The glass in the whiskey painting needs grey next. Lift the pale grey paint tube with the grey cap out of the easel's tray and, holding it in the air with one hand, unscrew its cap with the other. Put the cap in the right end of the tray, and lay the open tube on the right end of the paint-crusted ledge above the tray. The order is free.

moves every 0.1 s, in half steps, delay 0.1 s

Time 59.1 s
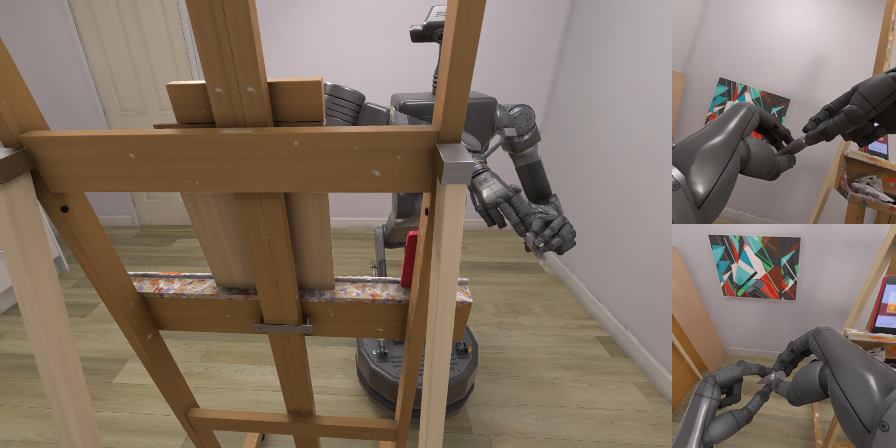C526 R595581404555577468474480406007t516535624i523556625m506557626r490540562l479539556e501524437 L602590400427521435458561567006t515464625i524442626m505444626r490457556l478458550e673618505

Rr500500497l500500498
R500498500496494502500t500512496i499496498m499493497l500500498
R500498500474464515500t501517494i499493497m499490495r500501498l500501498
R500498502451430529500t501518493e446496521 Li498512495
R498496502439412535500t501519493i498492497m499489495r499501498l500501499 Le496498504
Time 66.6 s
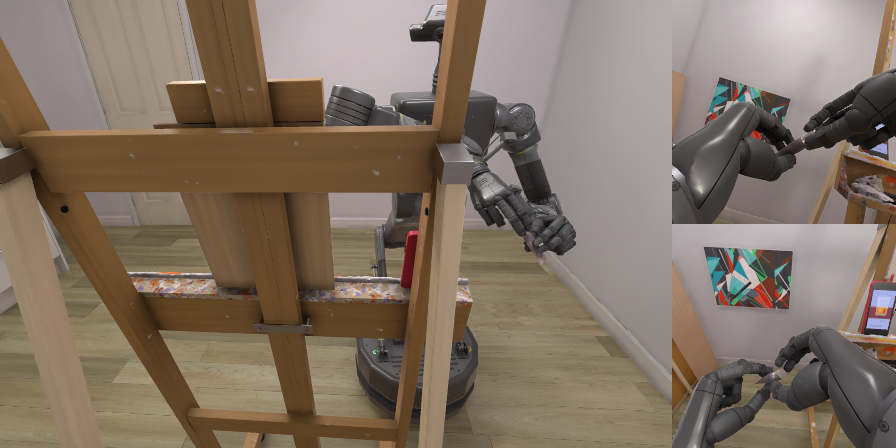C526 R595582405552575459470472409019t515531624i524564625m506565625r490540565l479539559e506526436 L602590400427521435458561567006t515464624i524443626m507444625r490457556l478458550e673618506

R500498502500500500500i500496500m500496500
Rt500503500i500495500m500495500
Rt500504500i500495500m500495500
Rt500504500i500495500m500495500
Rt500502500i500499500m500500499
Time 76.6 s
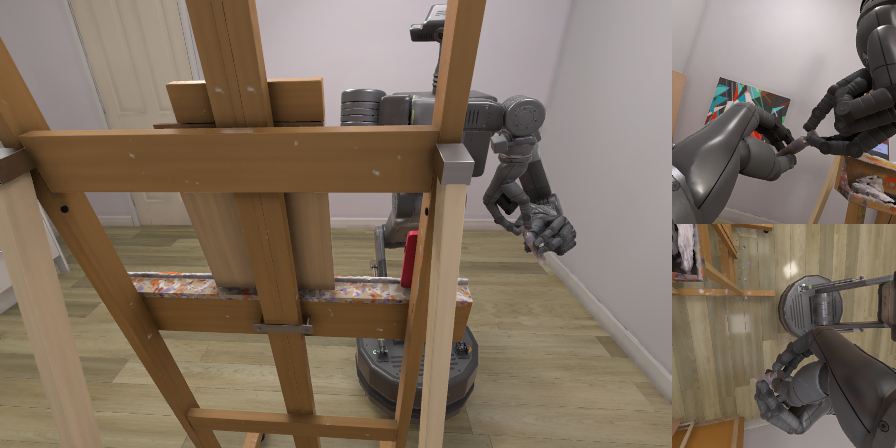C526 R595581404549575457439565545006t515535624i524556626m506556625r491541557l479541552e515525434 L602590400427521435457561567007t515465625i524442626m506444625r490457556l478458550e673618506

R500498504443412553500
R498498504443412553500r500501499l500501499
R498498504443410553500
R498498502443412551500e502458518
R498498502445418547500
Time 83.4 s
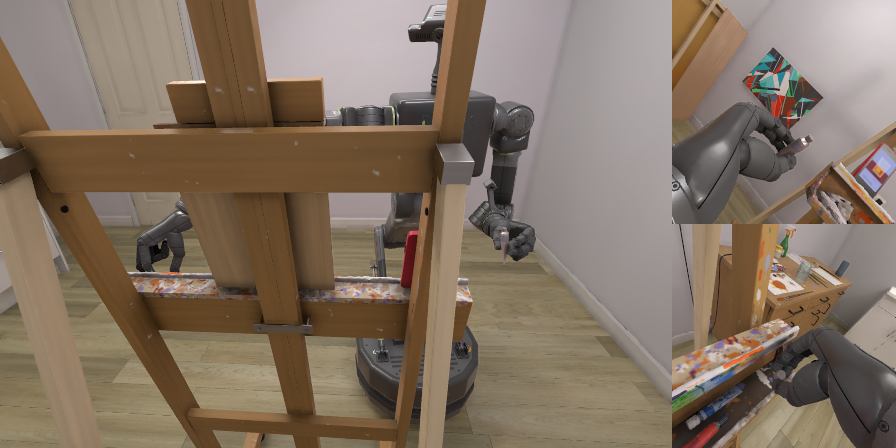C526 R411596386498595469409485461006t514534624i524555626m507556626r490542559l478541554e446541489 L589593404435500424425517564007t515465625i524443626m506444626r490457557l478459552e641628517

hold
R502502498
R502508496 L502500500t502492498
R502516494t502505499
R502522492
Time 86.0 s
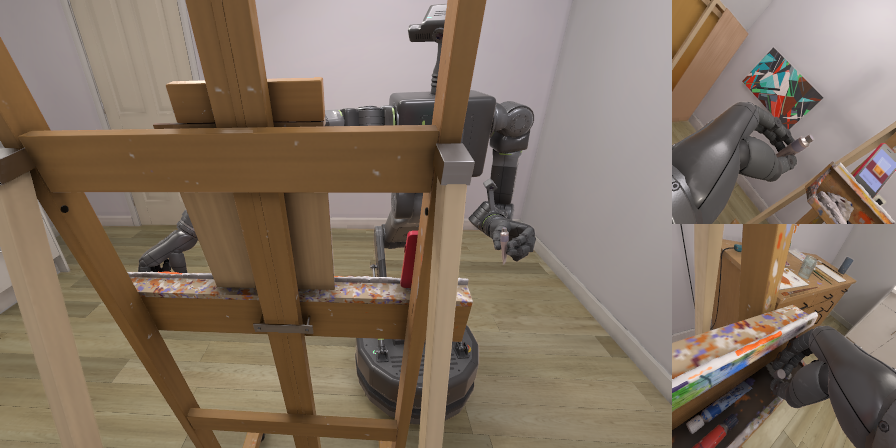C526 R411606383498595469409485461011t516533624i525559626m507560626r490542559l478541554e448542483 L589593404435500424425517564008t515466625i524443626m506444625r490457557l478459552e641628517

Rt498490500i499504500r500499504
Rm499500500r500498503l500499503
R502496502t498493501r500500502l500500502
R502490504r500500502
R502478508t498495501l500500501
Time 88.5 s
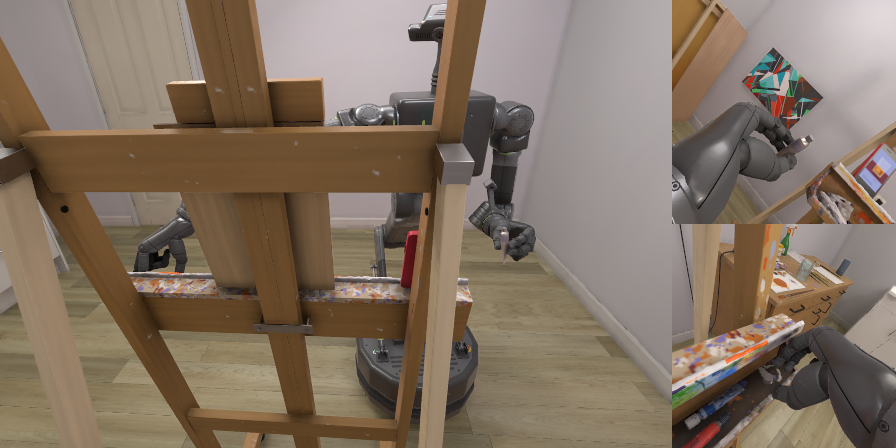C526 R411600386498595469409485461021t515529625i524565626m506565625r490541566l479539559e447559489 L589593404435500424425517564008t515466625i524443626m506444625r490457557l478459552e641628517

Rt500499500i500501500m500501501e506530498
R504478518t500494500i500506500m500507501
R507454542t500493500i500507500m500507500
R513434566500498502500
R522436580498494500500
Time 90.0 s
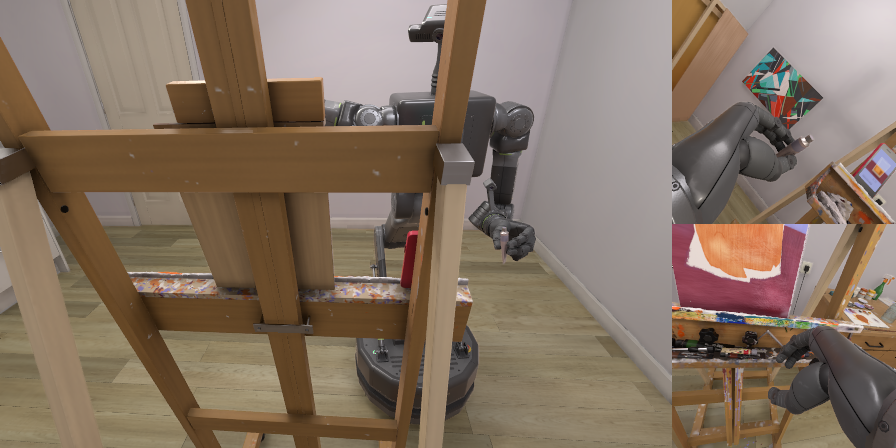C526 R461589406530589465455482413035t515522625i524572626m506572625r490541566l479539559e444527518 L589593404435500424425518564008t515466625i524443626m506444625r490457557l478459552e641628517

R630514523486456482500
R626512526486460480500
R627510528486460478500
R625510530486462476500
R625508532485466472500
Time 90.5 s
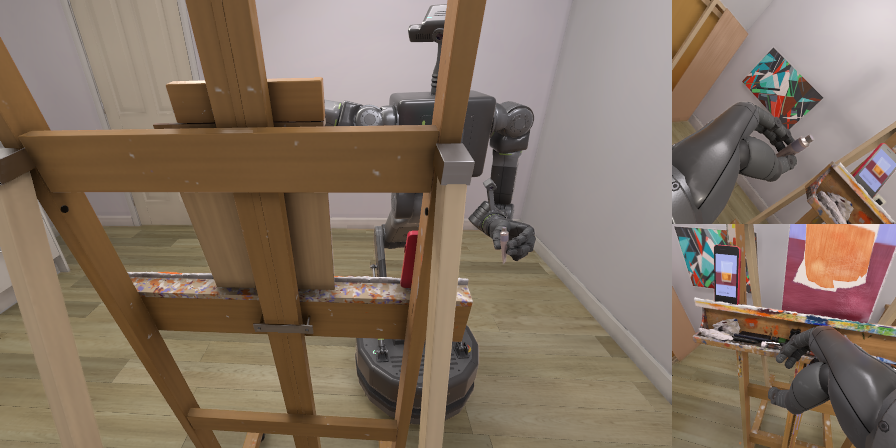C526 R494592414557577472485475404035t515522625i524572626m506572625r490541566l479539559e444528516 L589593405435500424425518564008t515466625i524443626m506444625r490457557l478459552e641628517

R625506536485468470500
R627504538485470466500
R625502538487474462500
R625498534485478456500
R627494532485482450500
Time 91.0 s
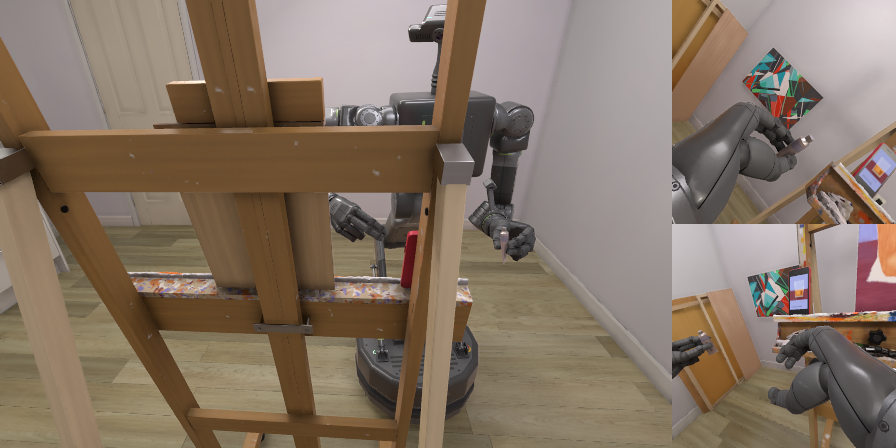C526 R530592425586548482501463407035t515522625i524572626m506572625r490541566l479539559e442546508 L589593405435500424425517564008t515466625i524443626m506444625r490457557l478459552e641628517

R626492524487492444500
R626492516491504436500
R616498500499522430500
R606506482509540428500
R595514464519550438500e625688464
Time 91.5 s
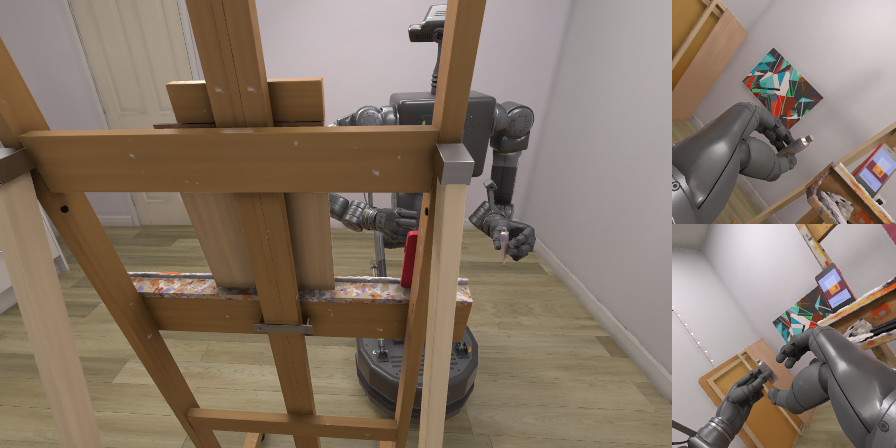C526 R558589428597500474476463410035t515522625i524572626m506572625r490541566l479539559e449575496 L589593404435500424425517564008t515466625i524443626m506444625r490457557l478459552e641628517

R585518452525554448500e643656459
R571512447525542466500e618580416
R563506447518528480500e588516380
R545498457510514494500e552482393
R533494469e535482431
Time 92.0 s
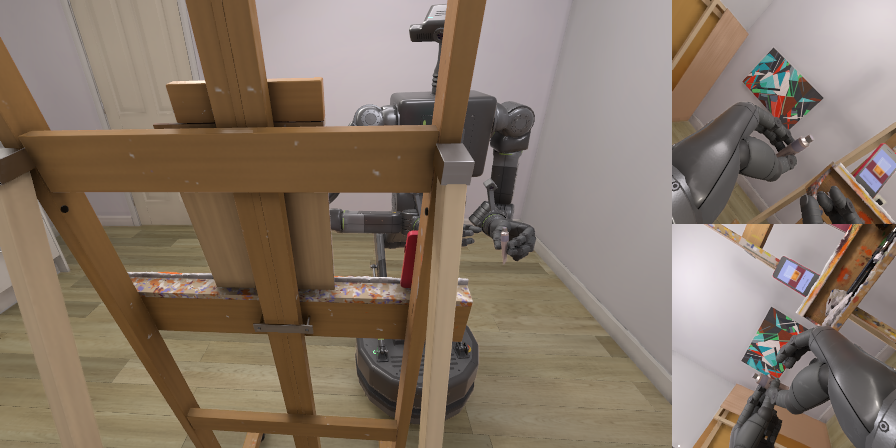C526 R576591416577478440438493422035t515522625i524572626m506572625r490541566l479539559e479605479 L589593404435500424425517564008t515466625i524443626m506444625r490457557l478459552e640628517

R516494484e517490468
hold
hold
hold
R502498500
R504498498t500504500i500496500m500496500
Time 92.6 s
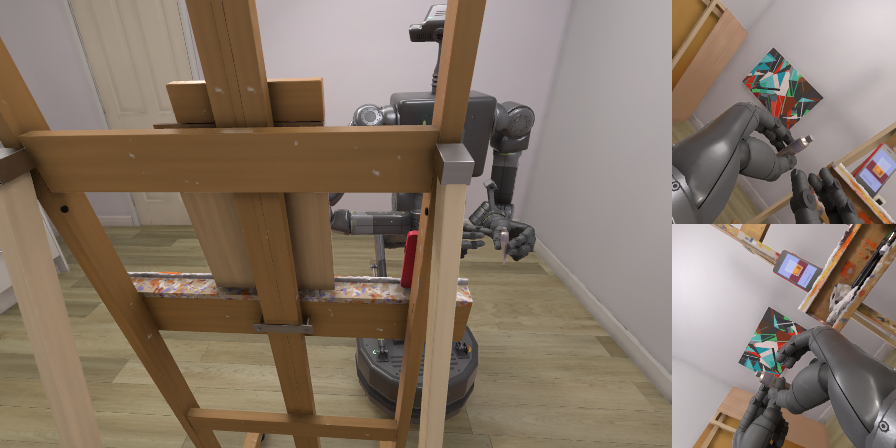C526 R579590413576479439437494423035t515522625i524572626m506572625r490541566l479539559e484603470 L589593404435500424425517564008t515466625i524443626m506444625r490457557l478459552e640628517

R506498496500502500500t500507499i500497499m500498499e508496488
R510496492500506500500t500503500i500498500m500499500e516490474
R518494486500508502500i500499500m500499500e527484459
R524494480500508502500e535482453
R528494479500508502500e537482453
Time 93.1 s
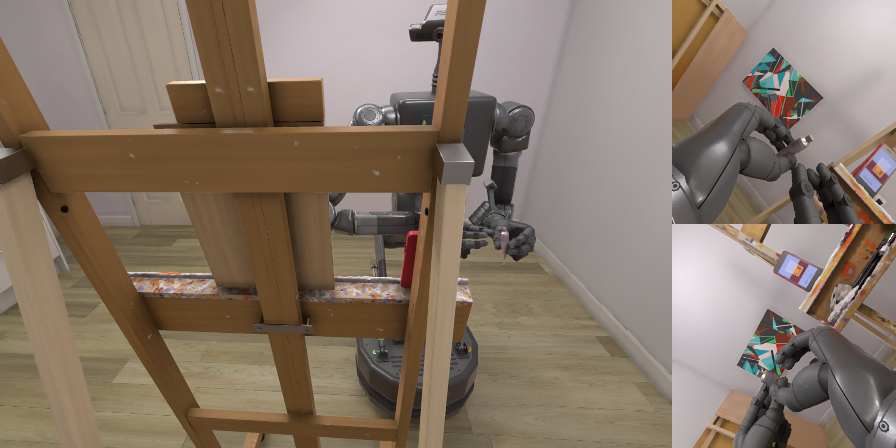C526 R581590411574479437434494425028t515526625i524569626m506570625r490541566l479539559e487601465 L589593404435500424425518564008t515466625i524443626m506444625r490457557l478459552e640628517

R526492481500506500500e537484461
R520494482500504500500e527490473
R514494486e518494484
R510498492
R506496496
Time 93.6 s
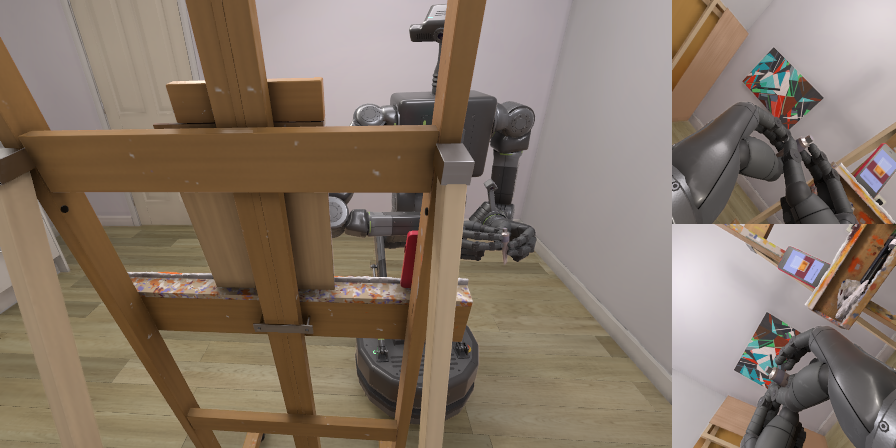C526 R586589407572479433431494428028t515526625i524568626m506569625r490541566l479539559e494598457 L589593404435500424425517564007t515466625i524443626m506444625r490457557l478459552e641628517

hold
R502498498t499499499
Rt499502499i500498500
Rt499505500i500494500m500496500
Rt499503500
Rt500503500i500494500m500496500
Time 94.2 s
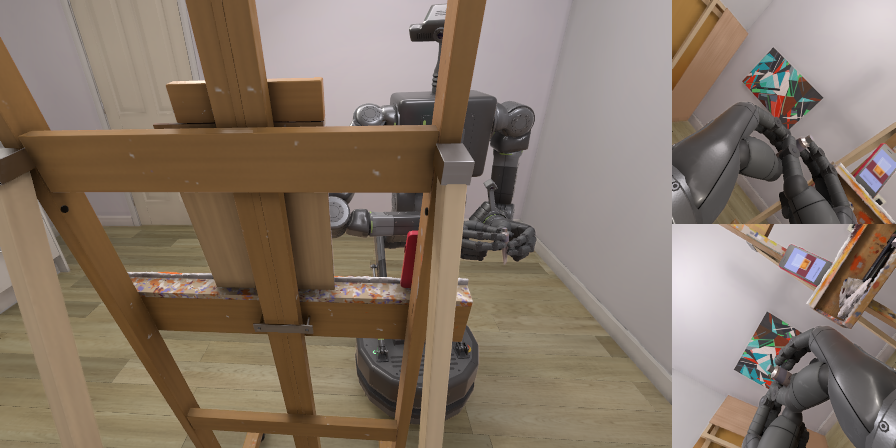C526 R587588406572479433431494428024t515527624i524566626m506568625r490541566l479539559e495598457 L589593404435500424425517564007t515466625i524443626m506444625r490457557l478459552e641628517

Rt500504500i500494500m500496500
Ri500499499m501500500
Rt499500500i500497499m501500500
Rt500503499i499496499m500498499r500500499l500500499
Rr500500497l500500498
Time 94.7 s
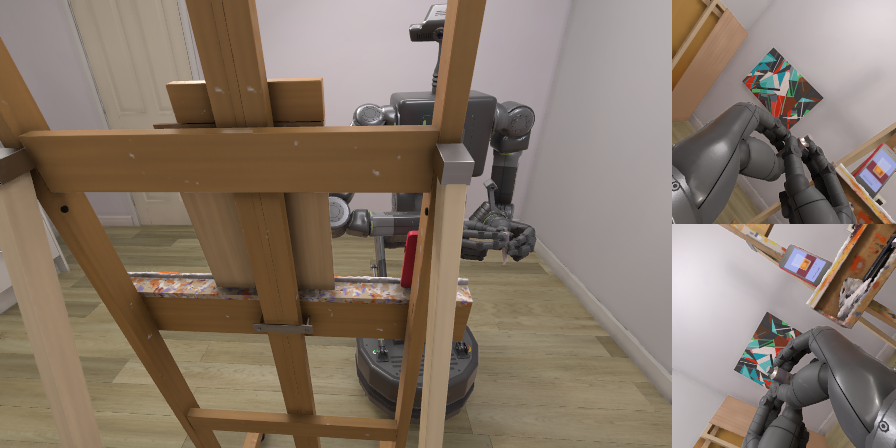C526 R587588406572479433431494428018t516530625i524562626m507565625r490541566l479539559e495598457 L589593404435500424425517564007t515466625i524443626m506444626r490457557l478459552e640628517

Rt500504499i499496499l501500497
Rr500500497
Rl500501498
Rr499501498
hold
hold
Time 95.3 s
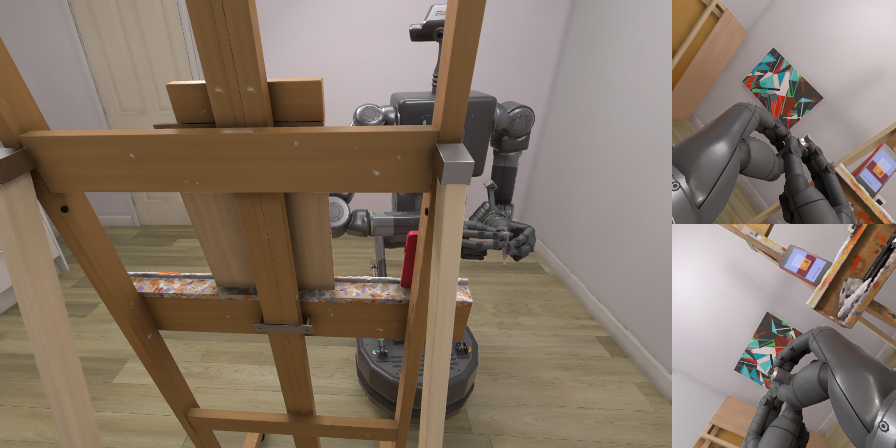C526 R587588406572479433431494428017t516530624i524561626m506564625r490541561l478540555e495598457 L589593404435500424425517564007t515466625i524443626m506444626r490457557l478459552e640628517

hold
R500500500
R500502500
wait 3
Lt501494499i499503499m500503499
Lt500499500i500501500m500501500
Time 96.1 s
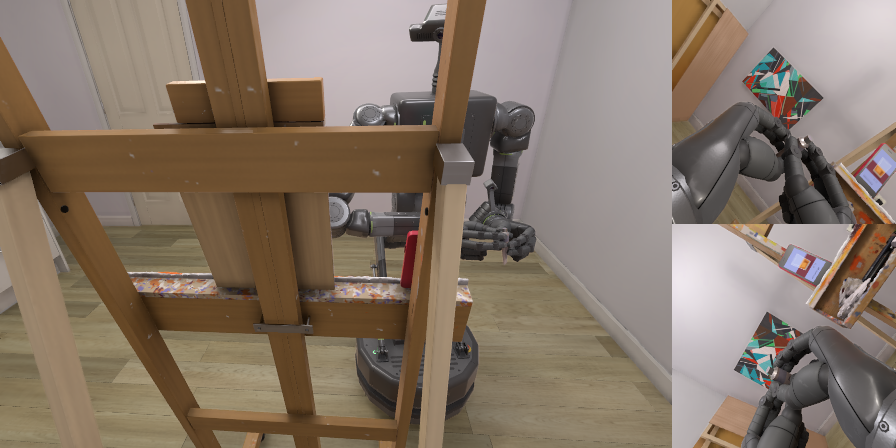C526 R587589406572479433431494428017t516530624i524561626m506564625r490541561l478540555e495598457 L589593404435500424425517564007t514466625i524443626m506444626r490457557l478459552e640628517

Lt500501500i500499500m500499500
Lt500501500i500498500m500498500
Lt501502500i500498500m500498500
R500498500 Lt501502500i500497500m500497500
Lt501506500i500493500m500493500r500500502l500500502
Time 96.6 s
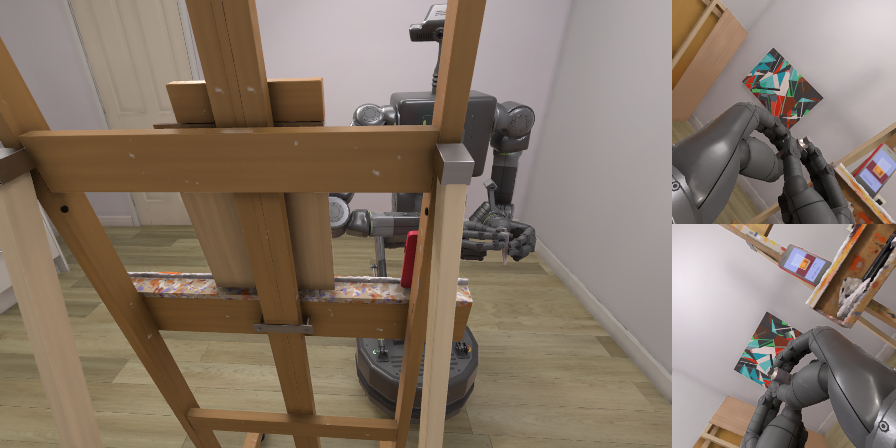C526 R587589406572479433431494428017t516530624i524560626m506564625r490541561l478540555e495598457 L589593404435500424425517564013t513468625i524440626m506441626r490457557l478459552e640628517

Lt502506499r500502503
Lt502506499r500502504l501503503
Rt499504499m500499500 Lt502504499i500499500r500501503l501502503
L500500502l501501503
L504500506t502501500r500500502e512500500
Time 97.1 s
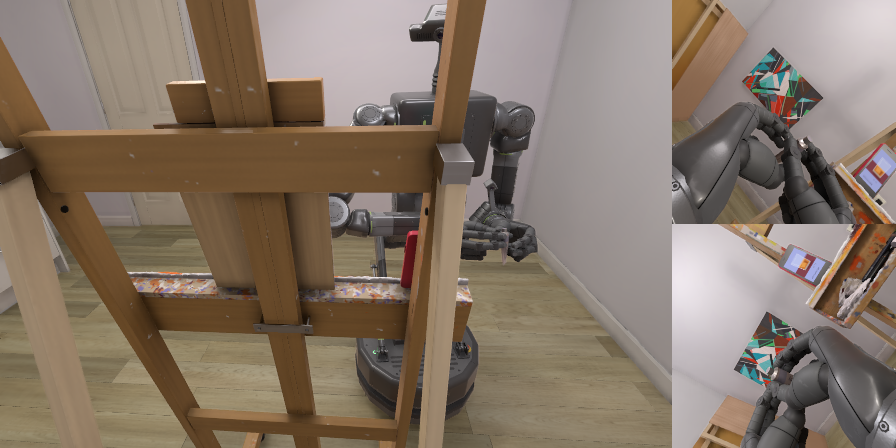C526 R587589406572479433431494428017t515530624i524560626m506564625r490541561l478540555e495598457 L589593404435500424425518564024t515474624i524435626m506435626r490459562l479461556e641628517

L510504512m500500499r500500502l500500502e526498503
L522506520r500500502l500500502e544496507
L529510529t501504501i500496500m500496500r500500502e552492517
L535512535t499502500r500500502l500500501e549492531
R498498500 L531512535t499500500m500497500e537490539
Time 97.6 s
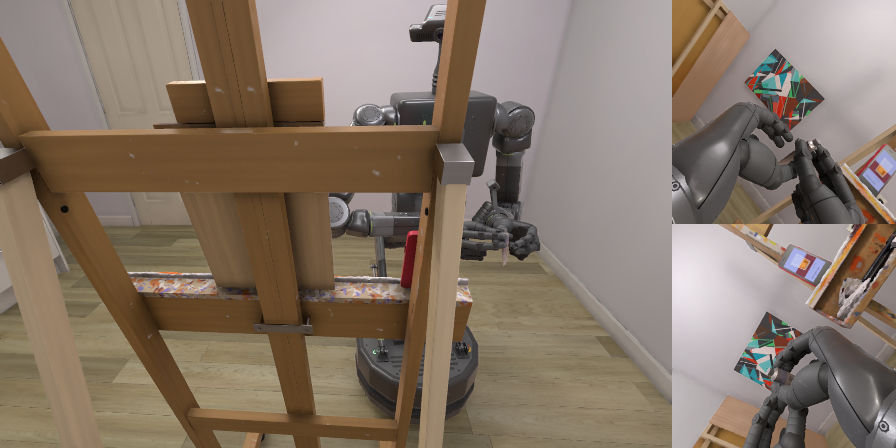C526 R587589406572479433431494428017t514530624i524560626m506564625r490541561l478540555e495598457 L594595409435500424425517564029t516477624i524432626m506433625r490459565l479461559e648627519

R488498500 L525508528
R472498499500502498500 L518504518
R448500499502504492500 L510504508
R426500499506510482500
R404498496515518468500
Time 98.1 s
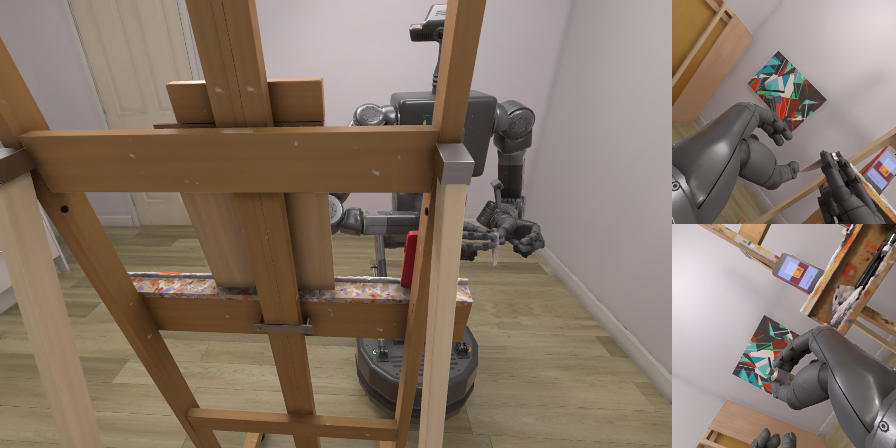C526 R577589405568476431428499430017t514530624i524560626m506564625r490541561l478540555e488597460 L599597414435500424425517564030t515476624i524431626m506431625r490459566l478461559e655625526

R392498496519528452500e461506535 L498498500
R384496496521536438500
R380496496519542428500t501505499
R378494498513544424500
R380494500508548422500
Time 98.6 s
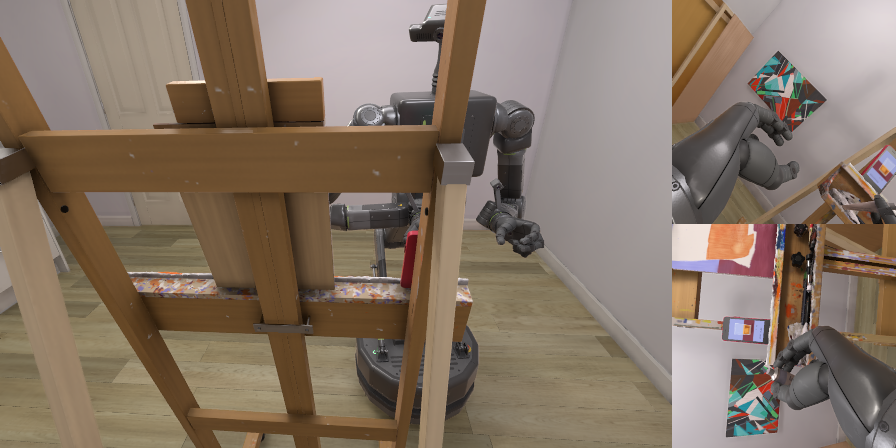C526 R549588404533465412423544454017t514530624i524560626m506564625r490541561l478540555e481599468 L598596415435500424425517564030t515476624i524431626m506431625r490459566l478461559e654625526

R380492502502550420500
R386490502496552422500e517540542
R386488502490554422500e545566557
R390490504486556422500e575580559
R394490504481556424500e603576544
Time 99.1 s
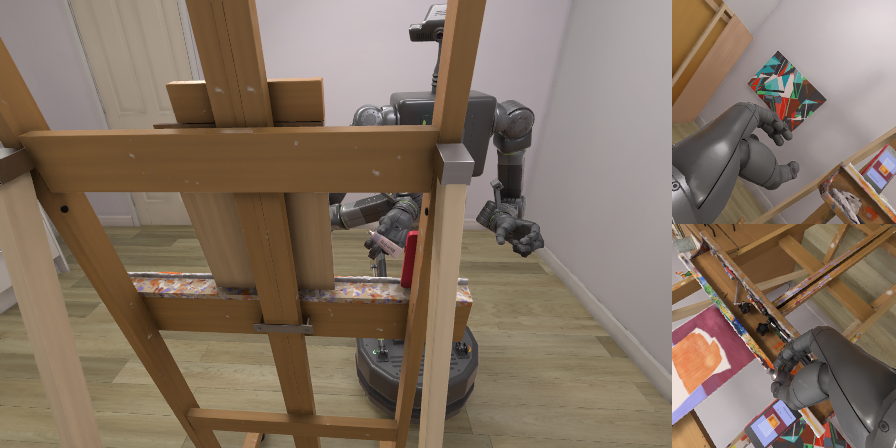C526 R516585404466464413457588480017t514530624i524560626m506564625r490541561l478540555e483608479 L598596414435500424425517564030t515476624i524431626m506431625r490459566l478461559e654625526

R396488502479558426500e628562522
R398490500475558428500e618536488
R402488498473560429500e587504456 L502500498
R404486494471560431500t502504499m500498499e561482433
R408484492469560433500e548468421
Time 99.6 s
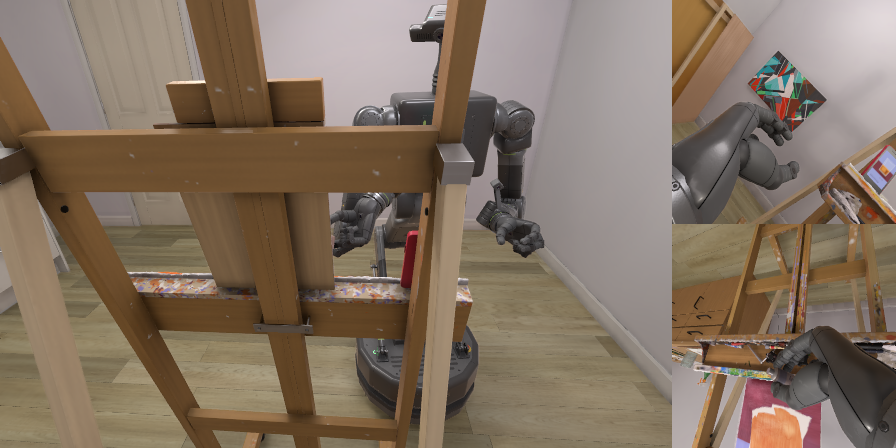C526 R488584405414491450507595471017t515530624i524560626m506564625r490541561l478540555e508620481 L599596415435500424425517564030t515476624i524431626m506431625r490459566l478461559e654625526

R410484492467560433500
R412480492465560433500
R416478490465560435500
R416478488467562435500
R418476486467562435500e496410414
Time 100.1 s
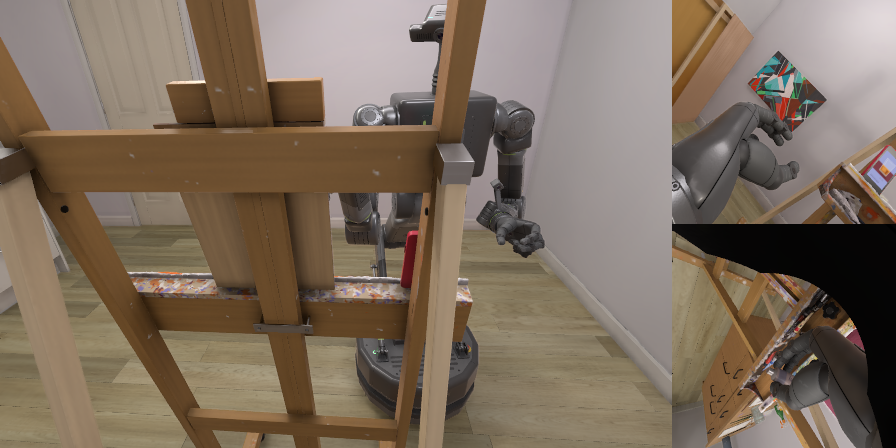C526 R465581405408540497532568434017t516530624i524560626m506563625r490541561l478540555e517608460 L598596414435500424425517564030t515476624i524431626m506431625r490459566l478461559e655625526

R418474484465560435500e490398420
R420474482465560435500e475392430
R418470482467560435500
R418468484467560435500
R420468482469558437500
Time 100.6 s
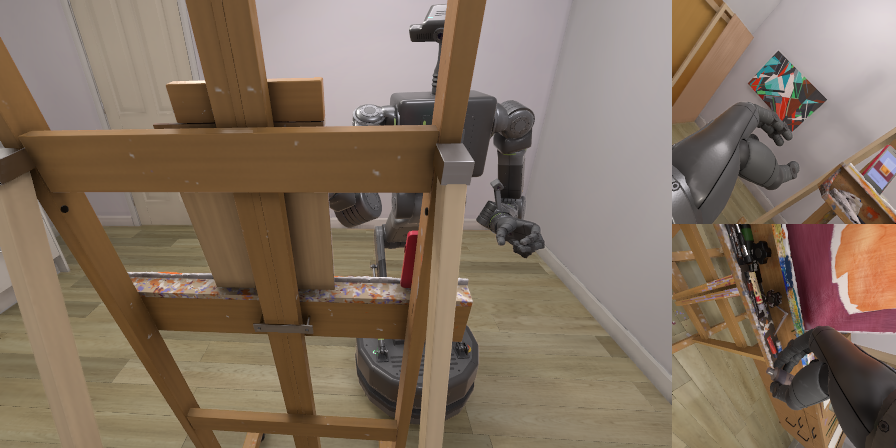C526 R446577401453586519517530406017t516530624i524560626m506563625r490541561l478540555e512582440 L598597414435500424425517564030t515476624i524431626m506431625r490459566l478461559e655625526

R429472473471552443500
R441478459477540454500
R457486437485528470500
R470494421490516484500
R484504412
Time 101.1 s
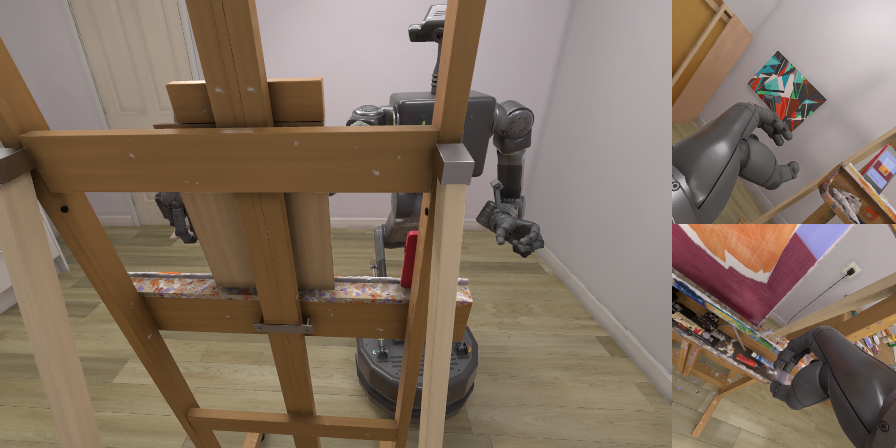C526 R432573387500600510488510401017t516530624i524560626m506563625r490541561l478540555e493555437 L598596414435500424425517564030t515476624i524431626m506431625r490459566l478461559e655625526

R490508416498502500500
R491514428
R493514450
R495514470
R496510484
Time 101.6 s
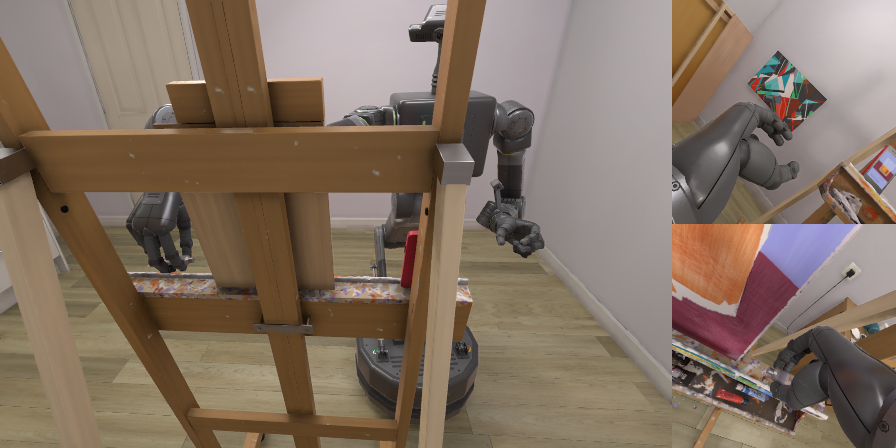C526 R431577371502600509488510401017t516530624i524560626m506563625r490541561l478540555e485546441 L598597414435500424425517564030t515476624i524431626m506431625r490459566l478461559e655625526

hold
hold
hold
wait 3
R502496502
Rt500505499m500499500
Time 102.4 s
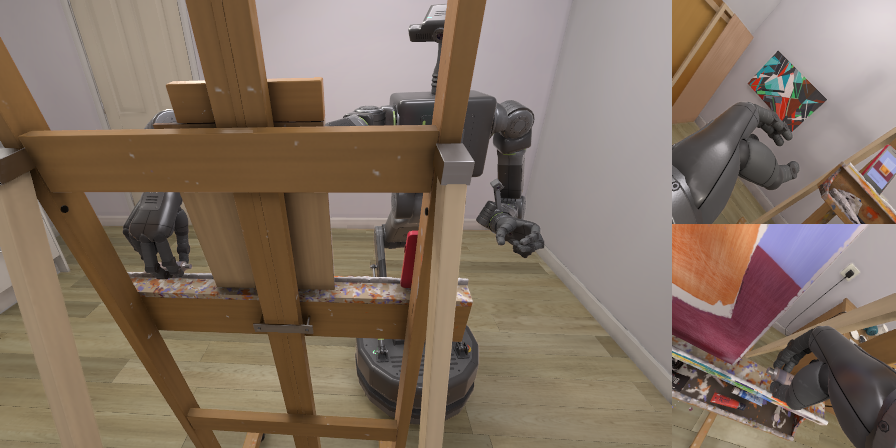C526 R430578370501600509488509401017t516530624i524560626m506563625r490541561l478540555e484545442 L598597414435500424425517564030t515476624i524431626m506431625r490459566l478461559e655625526

hold
hold
R504500502498502500500
R504504502498502498500
R504512502498502496500
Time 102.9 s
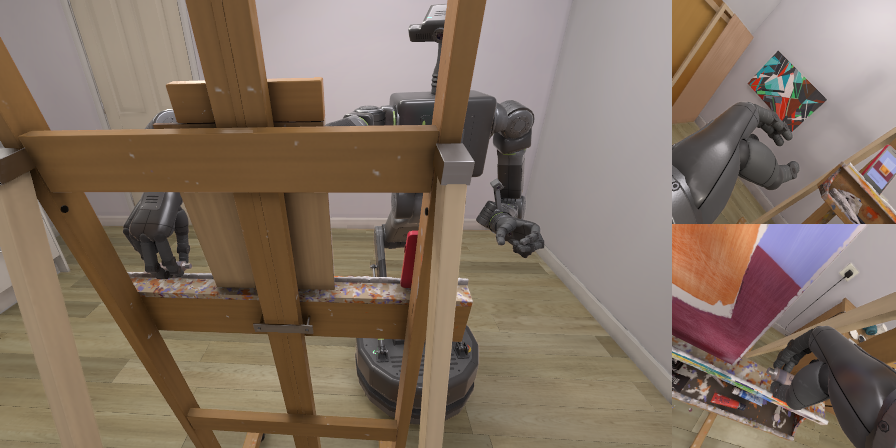C526 R431578370501600508487508401017t515530624i524560626m506564625r490541561l478540555e485547441 L598597414435500424425517564030t515476624i524431626m506431625r490459566l478461559e655625526

R500516502498502494500
R500520502496502494500
R502520502496502494500
R504518502498502496500
R504512500
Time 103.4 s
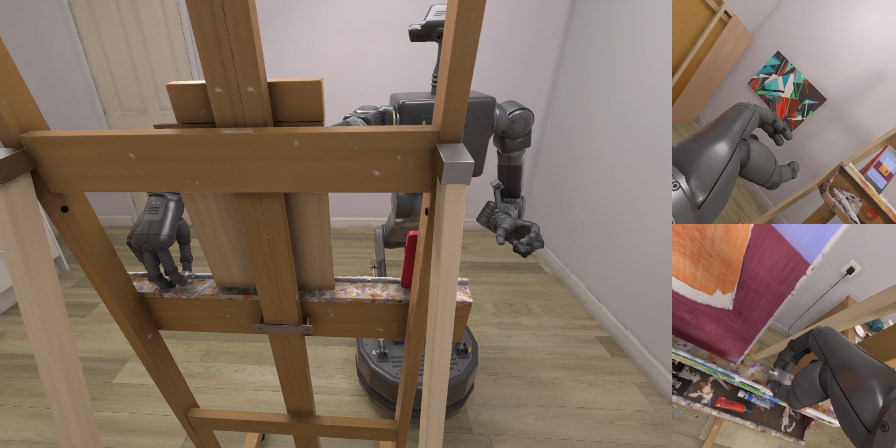C526 R431583370506600506486507401017t515530624i524560626m506564625r490541561l478540555e484549442 L598597414435500424425517564030t515476624i524431626m506431625r490459566l478461559e655625526

R504510500
R502512500500500500500
hold
hold
hold
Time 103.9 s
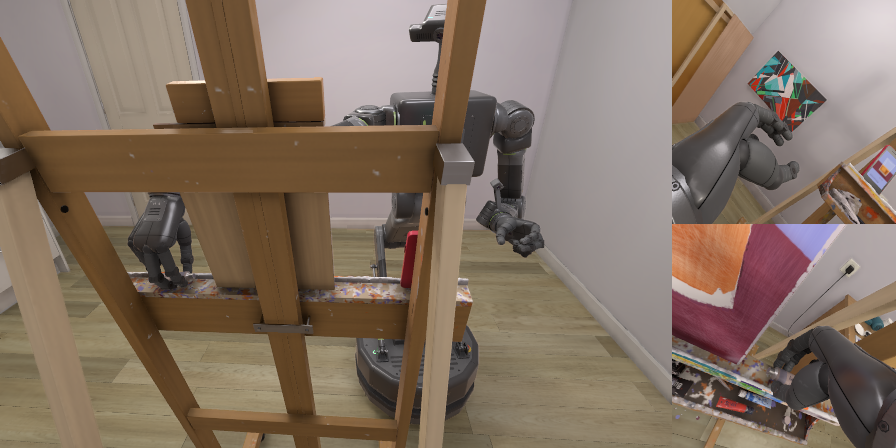C526 R431583370507600505485506401016t515531624i524560626m507564625r490541561l478540555e484550442 L598596415435500424425517564030t515476624i524431626m506431625r490459566l478461559e655625526

R502504500502502498500
R502494500502504496500
R500490496504508494500
R500490494504510494500
R502492496504510494500
